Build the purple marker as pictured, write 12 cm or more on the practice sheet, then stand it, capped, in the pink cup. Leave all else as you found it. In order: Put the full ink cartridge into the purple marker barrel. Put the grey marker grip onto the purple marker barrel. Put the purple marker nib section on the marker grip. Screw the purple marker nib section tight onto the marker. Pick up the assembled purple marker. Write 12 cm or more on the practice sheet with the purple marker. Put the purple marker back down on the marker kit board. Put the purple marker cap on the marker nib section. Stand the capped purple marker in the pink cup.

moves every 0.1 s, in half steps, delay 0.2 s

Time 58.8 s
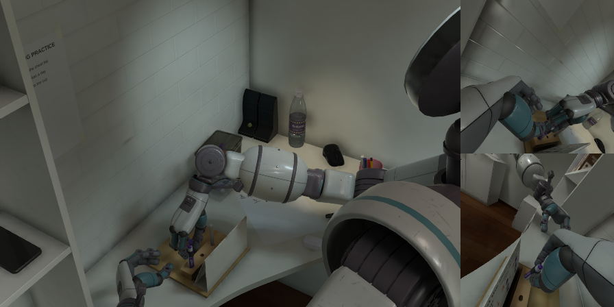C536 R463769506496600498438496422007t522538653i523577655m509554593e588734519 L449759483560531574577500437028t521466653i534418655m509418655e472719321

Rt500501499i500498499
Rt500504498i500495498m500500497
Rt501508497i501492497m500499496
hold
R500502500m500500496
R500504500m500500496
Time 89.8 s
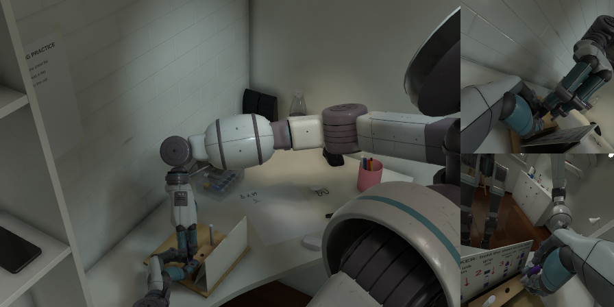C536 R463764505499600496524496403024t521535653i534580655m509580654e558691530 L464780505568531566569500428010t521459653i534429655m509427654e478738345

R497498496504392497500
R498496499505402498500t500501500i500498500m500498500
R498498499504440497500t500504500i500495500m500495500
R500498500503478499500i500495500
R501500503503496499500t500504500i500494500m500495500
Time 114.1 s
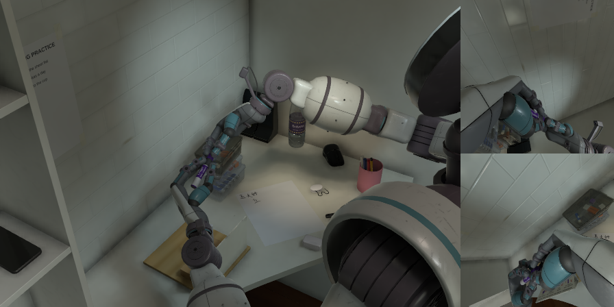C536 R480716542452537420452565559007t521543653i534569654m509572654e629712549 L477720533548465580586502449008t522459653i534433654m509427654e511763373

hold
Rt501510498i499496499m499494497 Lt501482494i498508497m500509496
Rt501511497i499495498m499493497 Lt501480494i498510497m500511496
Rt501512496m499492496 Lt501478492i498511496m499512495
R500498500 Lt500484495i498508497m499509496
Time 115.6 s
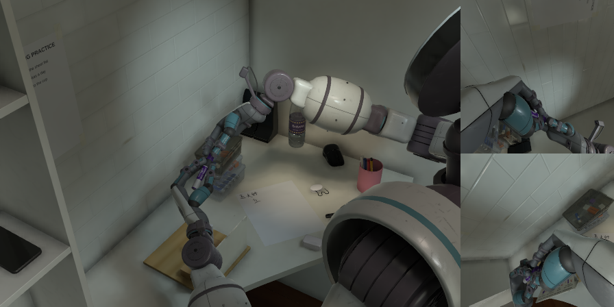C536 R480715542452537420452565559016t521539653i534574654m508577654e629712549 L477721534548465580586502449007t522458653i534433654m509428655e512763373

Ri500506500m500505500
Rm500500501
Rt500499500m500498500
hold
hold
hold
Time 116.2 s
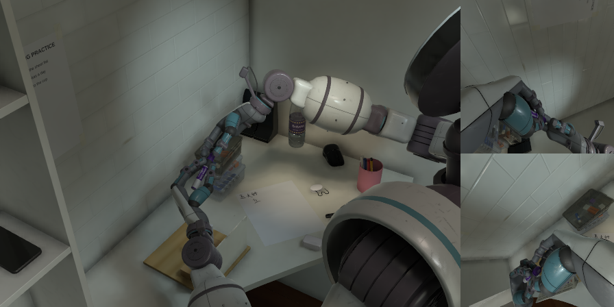C536 R480715542452537420452565559034t521530653i534585654m509585654e629712549 L477721534548465580586502449007t521458653i534433654m509428654e512763373

R502498505
R518488531
R536478558504496502500
R545488567513482506500
R543508559521468512500 L505502503498502504500e490496497
R535522548526458515500 L521506512495508520500e460484496
R530526539530456517500 L537508525490512539500
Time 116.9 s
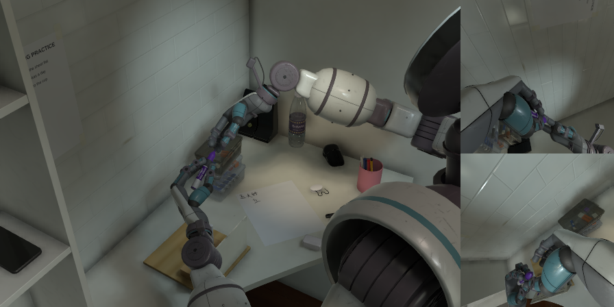C536 R488713553458540419446560558034t521530653i534585654m509585654e633708551 L477721534549465580586502449007t521458653i534433654m509428654e512763373

R527530535530456517500 L548510530485516548500t500483495i498507498m499511495
R530534535530456517500 L554514531484518552500t500480493i498508497m499512494
R533530534529454518500 L556512532484518552500t501478493i498509497m499513494
R533528534529456518500 L555510533485516553500t501477492i498510496
R530528530528460516500 L550510529485516548500
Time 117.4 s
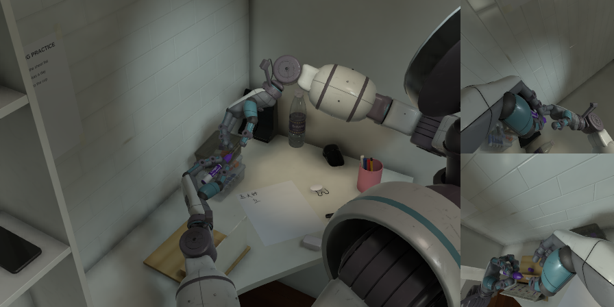C536 R496721563481555419420539546034t521530653i534585654m509585654e632708551 L488725539564491576576523439007t521458653i533433654m509428654e495755373

R527526527525462512500e490488506 L547510527487516545500
R523520522521466512500 L541506522488514539500
R519516520517474511500 L533506518490510531500
R516514517514480507500 L526502515492508525500
R514512513513482506500 L527504513493508523500t501480493i498508497
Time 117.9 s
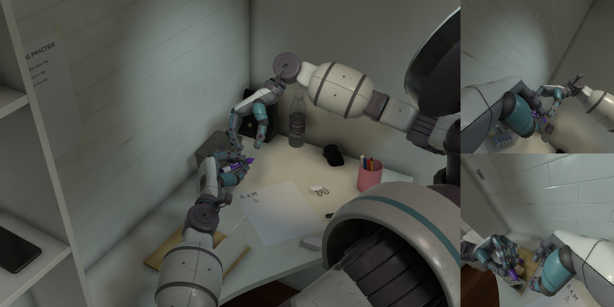C536 R505728571499572430404518520034t521530653i534585654m509585654e629706552 L501729546570527566553542426007t521457653i534433654m508428654e467734379

R514514511513482506500 L527502513494508522500t500485495i499506498m500510495
R514514511514480507500 L524504514494508522500t500484495m500511495
R515514514514480509500 L526506515491508522500t500485495m500510495e442378561
R515512514512480508500 L526504515490508524500e448370566
R515512514513480506500 L526504515492508525500e462376568
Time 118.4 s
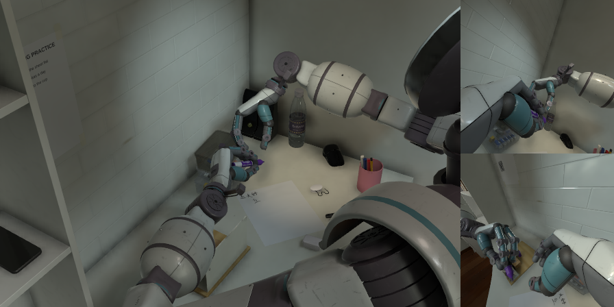C536 R509733575506581442400509502034t521530653i534585654m509585654e628706552 L509732550566546559537548420007t521458653i534433654m509428654e446703392

R515514514514480507500 L531506515492508525500t500483495m499511495
R517516515515478510500 L533506518491510527500
R521518517517476511500 L535506519490510529500
R521518517517474511500 L539508521490510531500
R525520521519470511500 L544508524487512536500e522362606
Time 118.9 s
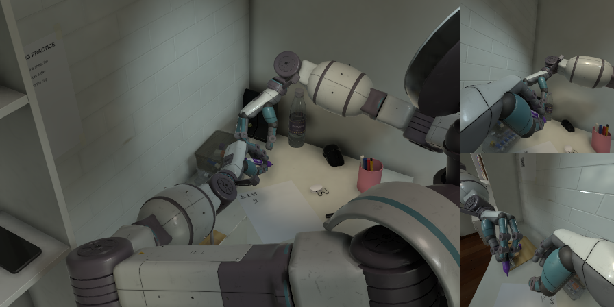C536 R514737580509588454401502483034t521530653i534585654m509585654e627705553 L516734554558564551520549415007t521458653i534433654m509427654e440673412

R528524525523466513500 L551510527486514542500e543348623
R530526526524464514500 L556512527485514544500t501480493i498507497m499512494
R532526525524462514500 L558512528485514544500t501479493i498508497m499513494
R532528525525462512500 L557514530487512545500t501478492
R532536525525464512500 L557526530488512543500t501477491m498514493
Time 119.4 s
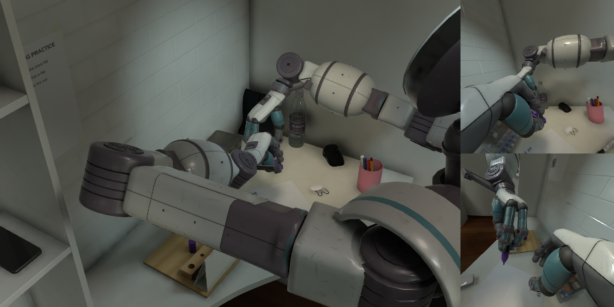C536 R520743586509596472409497458034t521530653i534585654m509585654e628705553 L526738559540583539497544410007t521458653i534433654m509427654e448644436

R533544523524464514500 L558538532487512540500e645406619
R528556520521468512500 L549552533489510532500t501478492i497509496e624458598
R519570516516476508500 L536562531494506522500e590502575
R509584509509486504500 L523576527t500482494i498508497e552544554
R499586502 L516578528498500504500t500480493i498509497e522568537
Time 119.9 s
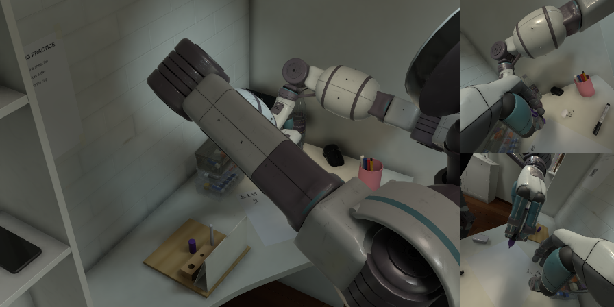C536 R528755594501600497430499429034t521530653i534585654m509585654e632706552 L539748567510596526473528408005t522456652i534433654m507427654e483619469

R497578501 L511572528i498508497
R500580500e488520488 L513576524500500500500t499485495i498505498m501512495
R502558501e493512492 L510554516
R501524498e497504496 L505524507i498506498
R501502498 Lt499486496i499506498
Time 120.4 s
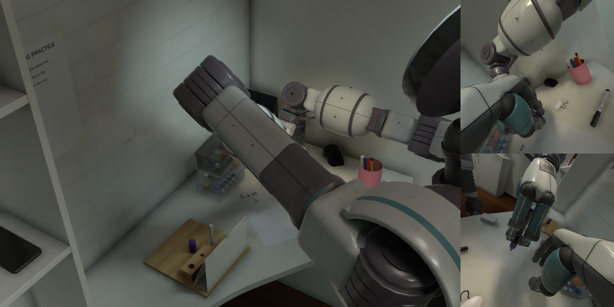C536 R529777594500600499433500426034t521530653i534585654m509585654e629713549 L542769574507597525472526408006t522457652i534433654m508427655e487637477

Lm499512494
hold
hold
hold
hold
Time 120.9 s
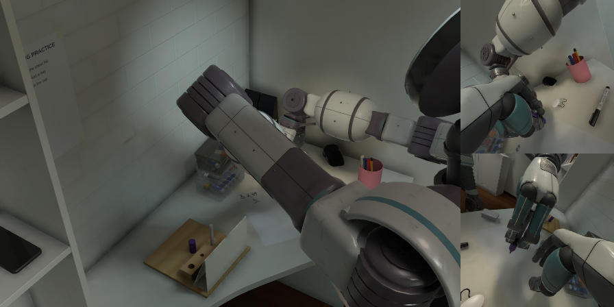C536 R529779594500600500432500426034t521530653i534585654m509585654e630713549 L543770574507596525472526408006t521458653i534434654m508428654e487638477

hold
hold
R497520501 L503520508e494530499
R497544501 L507540517e495556502
R498558499 L507554517t500483494i498504498
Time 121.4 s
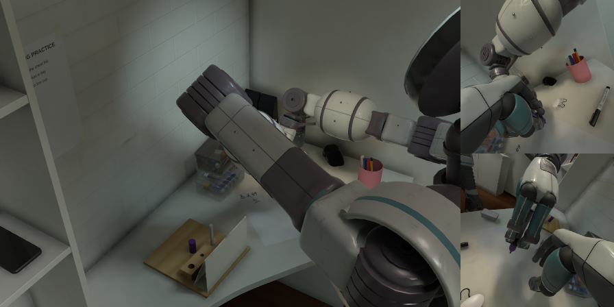C536 R529779594500600500432500426034t521530653i534585654m509585654e629713548 L543771575507596526471527408006t521458653i534434654m508428654e487639477

R498546504502500501500 L506544519t500485495m500511495
R498530504 L506530512
R501524498 L504520502e494532495
R501512498 L499512497e489524490
L496512498e494518495
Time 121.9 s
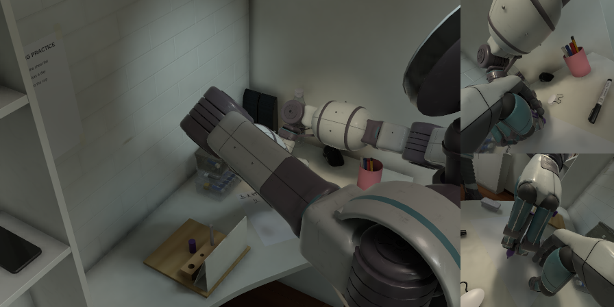C536 R529791595500600500433500426034t521530653i534585654m509585654e626716546 L545781578508597525471526408007t521458653i534433654m509427654e488650478

Le498512499
Rt501501500
Lt500483494i499505498m499512494
Lt499485495m499511495
Ri499501500 Lt500482494i499506498m499512494
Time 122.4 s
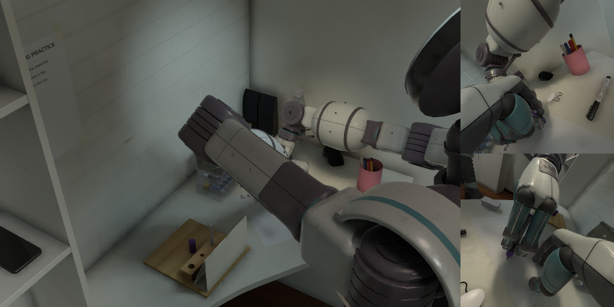C536 R529791594500600501432500426034t521530653i534585654m509585654e625716546 L544783578507596525472526408007t521458653i534433654m509428654e487654477

L499502502t500479492i498507497m499514493
R500510500i500501501 L498506499t501477492i498508497
R500512500i500501501 L496508494
L490508480t500478492i498507497
Rt502502500 L483508467e467506477
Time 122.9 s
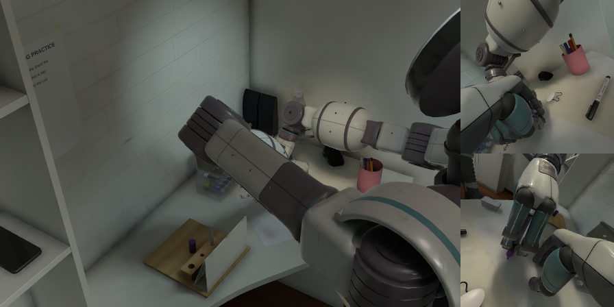C536 R529791594500600501433500426034t521530653i533584655m509585654e625716546 L544783577507596526472527408005t522457652i534434654m507428654e486655476

L480506464
R500514500i500502500 L481504462
L482504460
L480504459
Ri501502501 L479504461
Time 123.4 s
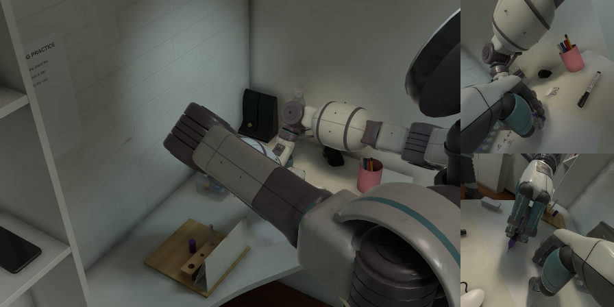C536 R529791594500600500433500426034t521530653i533585654m509585654e625716546 L540784568508596526472527408005t521457652i534434653m507427654e478655470

L479504461498500499500
L479504461
Ri500503501 L479504461
Rt502502501 L481502462
L481504462
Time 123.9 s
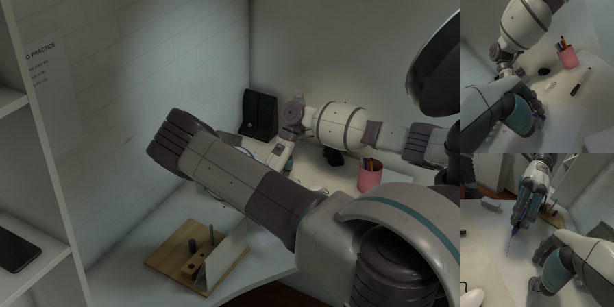C536 R529791595500600500432500426034t521530653i534585655m509585654e625716546 L535784557508596526472528408005t521457652i534434653m507427654e470654464

L481504462
L479504461
L479504461
Rt502501499 L480504459e473500469
L481502462t499478492i498506498m500515493
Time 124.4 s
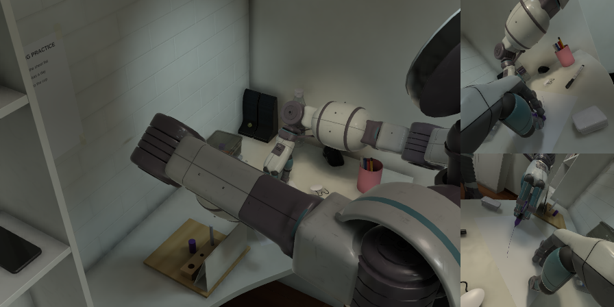C536 R529791595500600501433501426033t522531654i534585655m509585654e625716546 L531784547508596526472527408005t521457652i534434653m507428654e464653457

L482496464
L488474479
Rt501501500i501503500 L495456493t498481493i498506498m500514493
L499462502t498485495i499504498m501512494
Lt498486495
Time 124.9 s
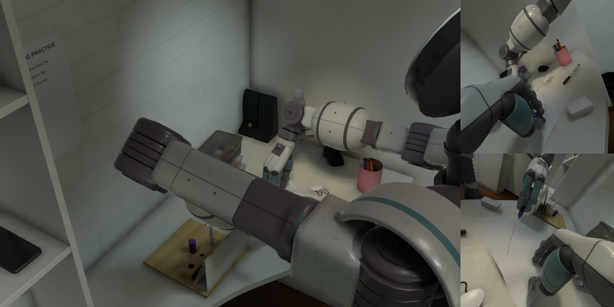C536 R529791595500600500433500426034t522531653i534585655m509585654e625716546 L528780539508596526472527408005t521456652i534434654m507428654e459650452

Rt500501500
Li499504499
hold
Ri500502501
hold
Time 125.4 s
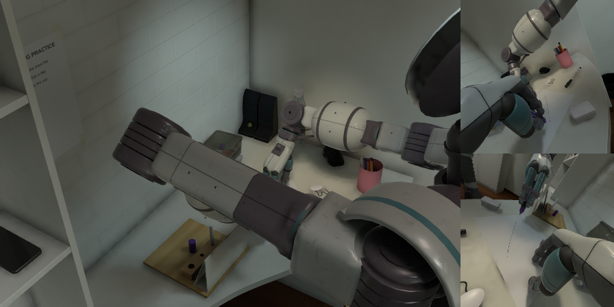C536 R529791595500600501432501426034t522531653i534586654m509585654e625716546 L528777539508596525472527408007t521458652i534434654m509427654e459645452

Ri499502501
Rt499500500
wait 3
L498502504
hold
Ri501502500
hold
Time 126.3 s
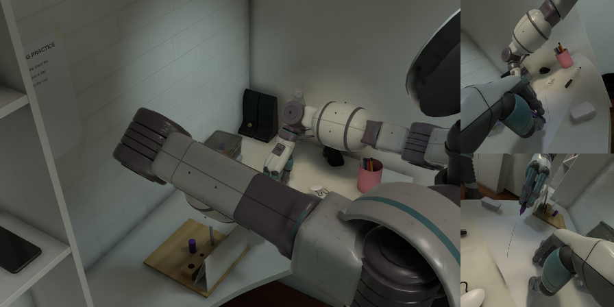C536 R529791595500600500432500426034t521531653i533585655m509585654e625716546 L527777540508596526472527408007t520458652i534434654m509427654e459645452

hold
R495470496496508498500i500501500 L482460500t500487496i499502499m499511495
R489428490489516495500t500506499i499497500m500497500 L463418498502500496500t500488496
R477404484482528491500t501512498i499494499m500495499 L444394495506494483500e450442420
R469422472475538488500t501516496i499492498m500493497 L442410487509490467500t500487496e432494389
R466442466469544485500t500497501i501500501m500501501 L441434485511486454500t500485495i499503499m499512494e417558364
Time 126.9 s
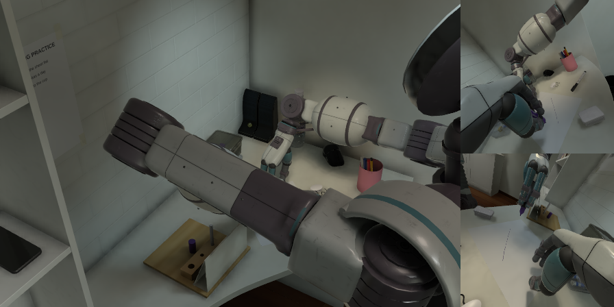C536 R527781594502600496427499432030t522534653i533584654m509584654e627715547 L523765540510596527473528408007t521458652i534433654m509427654e457638448

R462442473469544485500i501503501 L440448491514486449500e419604347
R466450474469542485500m500504502 L444466491515486447500e436636347
R470454474471540486500i500501500 L449472491516484450500t500486496m500511495e459646356
R474450476473538487500 L453472491515484452500e479642370
R476454473473538487500 L457476488514484453500e495630391
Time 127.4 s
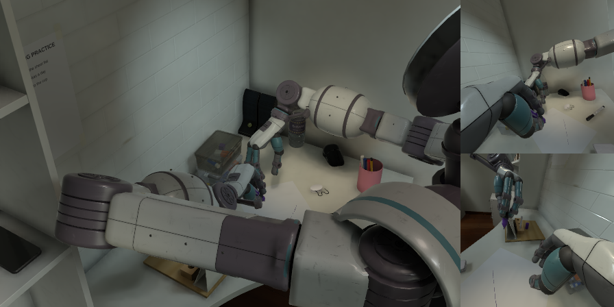C536 R518763584509593465405497469029t522534653i534583655m509583655e626712549 L509748538545579541503545411007t521457652i534433654m508427654e437658408

R473454473473540487500 L457478488515484452500e504602413
R470448474473542487500 L453474491516482448500e509574435
R471450473471544486500 L456476490517484446500e508550457
R472450471469544485500 L459478489518484444500e507538472
R471446473469544485500 L458476491517482446500e506534478
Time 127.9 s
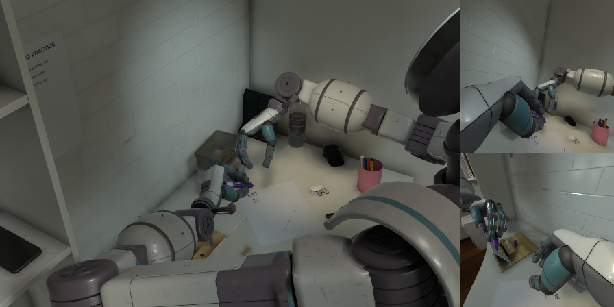C536 R510749576503581442400507505030t522533653i534583655m509584655e629712548 L498739536566548558536547420007t521458653i534433654m509427654e437680388

R470444470469544485500e521494503 L458474491515482445500
R471448468469544485500 L460476492515482445500
R471444468469544485500 L459472493517482446500
R473448469469546485500 L461476492517482446500
R472448466469546485500 L463474493515482445500
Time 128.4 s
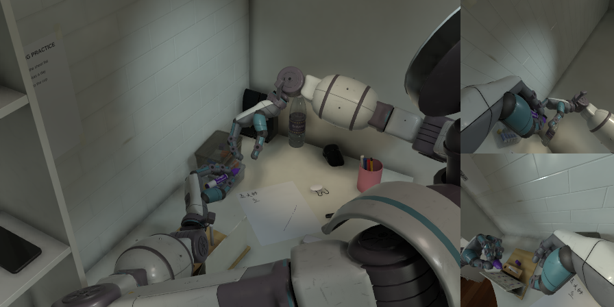C536 R502734568487565425410524536030t522533653i534583655m509584655e633712549 L489730535569510571565534432007t521458653i534433654m509427654e439686384

R472446466469544485500 L465472494515482445500e513536495
R472446466469544485500 L465472494517482446500e513532500
R472446466470544483500 L471480495514486458500
R471446464470544483500 L486490497507492477500
R468456460473538487500
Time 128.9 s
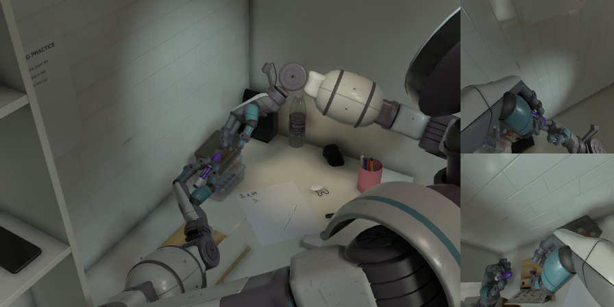C536 R494719559463547420435548558030t522533653i534583655m509584655e637710550 L478721533552469579584507447007t521458653i534433654m509427654e442696381

R466480455482526491500
R471498459491514496500
R484504479496506498500
R495502496
hold
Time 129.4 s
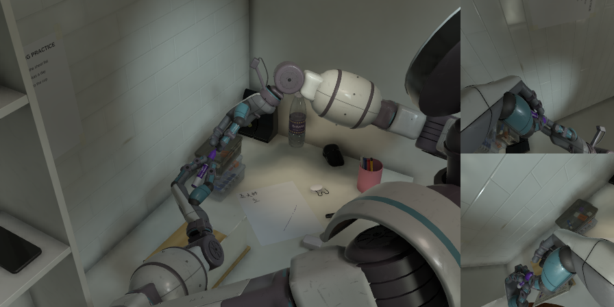C536 R485712549447538424455564563030t522533653i534583655m509584655e635710550 L477720533549465580586502449007t521458653i534433654m509427654e443698381

hold
hold
hold
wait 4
L500498500
L501498498
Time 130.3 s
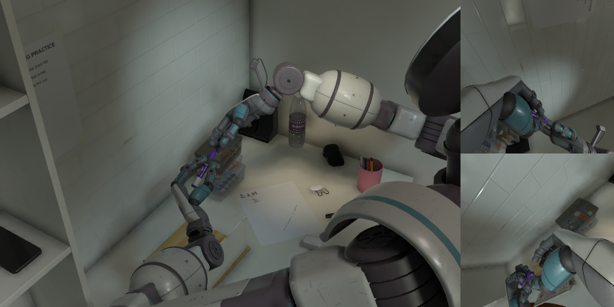C536 R485712549447538424455564563030t522533653i534583655m509584655e635710550 L477720533549465580586502449007t521458653i534433654m509427654e443698381

L501498498
hold
hold
R494502490503494495500
R487504480504488491500
R483506476503490493500
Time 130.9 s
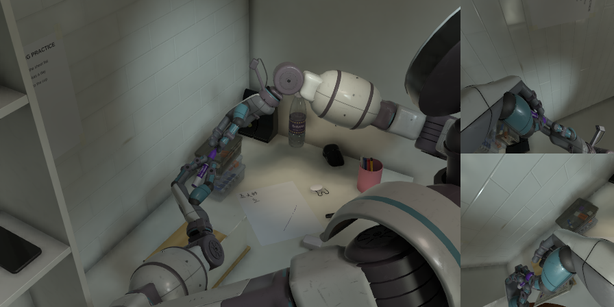C536 R485712549448538424455564563030t522533653i534583655m509584655e634710550 L477720533549465580586502449007t521458653i534433654m509427654e443698381

R485510477
R487510480
R491508482 L502498501
R494506488
hold
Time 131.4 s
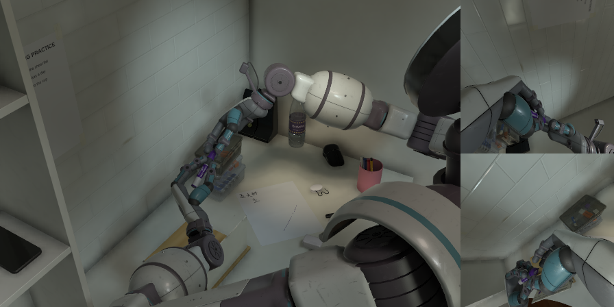C536 R482714543454542422454564561030t522533653i534583655m509584655e629710550 L477720533549465580586502449007t521458653i534433654m509427654e443698381

hold
Rt500502500i500498500m500498500
Rt500506500i500495500m500495500
Rm500495500
Rt500505500i500495500m500495500
Rt500504500i500495500m500495500
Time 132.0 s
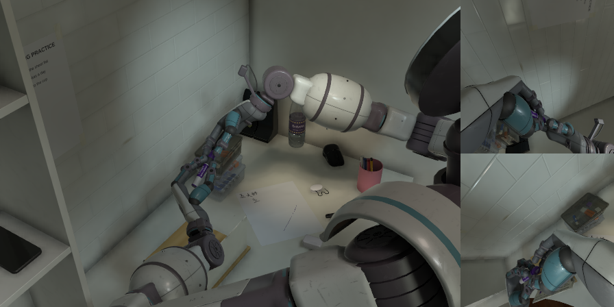C536 R481715542454542422454564561023t522537653i534580655m509580655e629710550 L477720533549465580586502449007t521458653i534433654m509427654e443698381

Rt499504500i500495500m500495500
Rt499504500i500495500m500494500
Rt500505500i500495500m500494500
Rt500499500i500495500m500494500
Rt500504499i499498499m500498499
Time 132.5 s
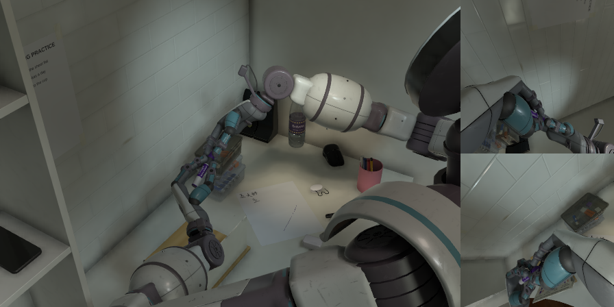C536 R481715542454542422454564561010t521542654i534573655m509573655e629710550 L477720533549465580586502449007t521458653i534433654m509427654e443698381

Rt501511496i499496498m499496497
Rt502519494i499495497m499495496
Rt502519493i499493497m499493496
Rt501515495i499494498m500494497
Rt501511497i499495499m500495498
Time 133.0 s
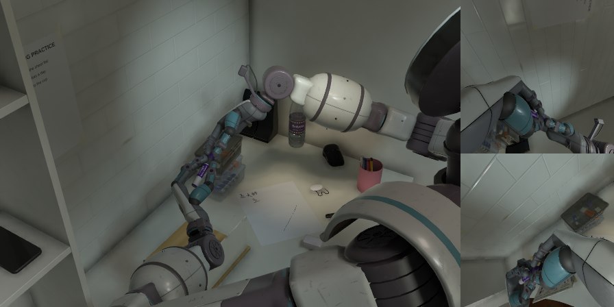C536 R481715542454542422454564561007t521544653i534571654m509571654e629710550 L477720533549465580586502449007t521458653i534433654m509427654e443698381

hold
hold
Lt501489497i499502499m499509496
Lt500496499i500501500m500503499
Lt500501500i500499500m500499500
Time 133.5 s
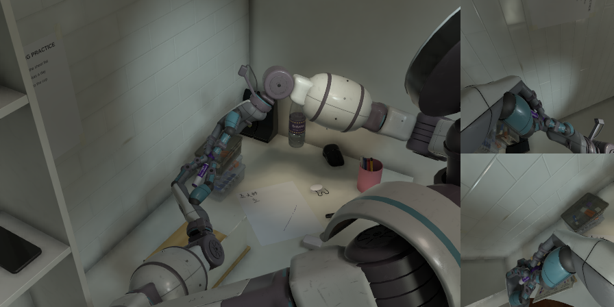C536 R481715542454542422454564561006t522544653i534571655m509571654e629710550 L477720533549465580586502449007t521458653i534433654m509427654e443698381

hold
Lt500501500i500499500m500499500
Li500499500
Lt500503500i500497500m500497500
Lt500507500i500490500m500493500
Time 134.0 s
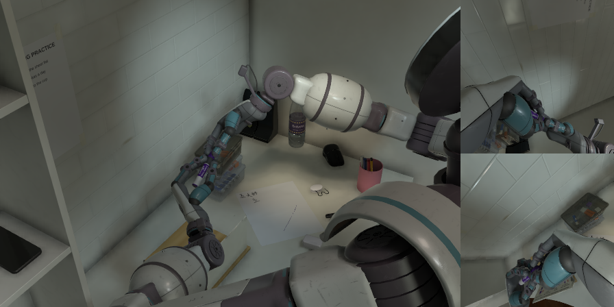C536 R481715542454542422454564561006t522544653i534571655m509571654e629710550 L477720533549465580586502449011t521460653i534432654m509425654e443698381

Lt500511500i500484500m500488499
Lt500511500i500484500m500489500
hold
Lt500502500
hold
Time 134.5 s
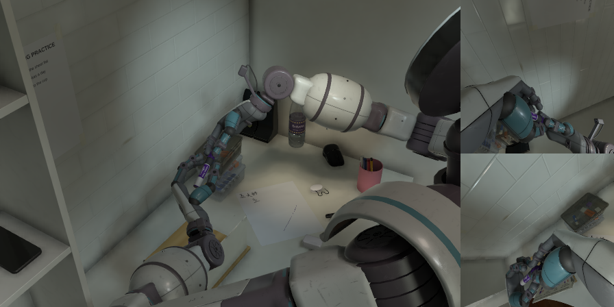C536 R481715542454542422454564561006t522544653i534571655m509571654e629710550 L477720533549465580586502449034t521470653i534417654m509414654e443698381

hold
R501498503 L499502497
R509492518504494502500 L487512480
R518486531509488504500 L476522462
R508494515516476508500 L471526450
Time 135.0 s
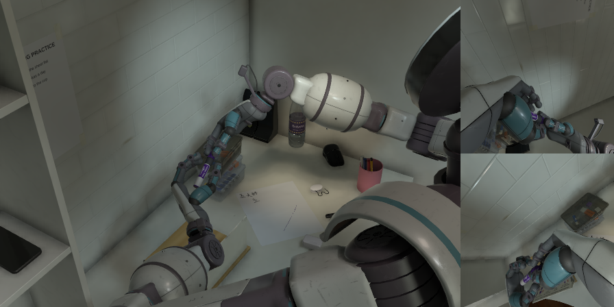C536 R481715542454542422454564561006t522544653i534571655m509571654e629710550 L477720533549465580586502449040t521472653i534412654m509412654e443698381

R494512490524466510500e484492506 L473524451e496490462
R482524473528462511500t500512497i498493498 L471528450e495488464
R478524472527460513500 L467528448496502503500
R479522470527460513500t500513495i498493497m500493497 L461528439488504507500
R482522469527460513500t501512496m500494498 L454530426480506515500
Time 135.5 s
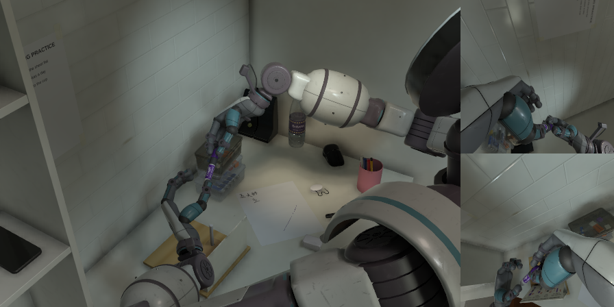C536 R483716543469552421436550558006t521544653i534571655m509571654e627708551 L470726521548465580586502449040t521472653i534412654m509412654e442697371

R483524467527460513500t501514495m500493497 L450532416473506518500e490436415
R483526467527462513500t502516495i499493497 L447532412471506519500e494432417
R482522469529462514500i498492497m499492496 L445530416470508521500e498434417
R484524470529460514500 L447534417468508520500e504438422
R482524469527460513500t501513496i498494498m499493497 L447534417468508520500
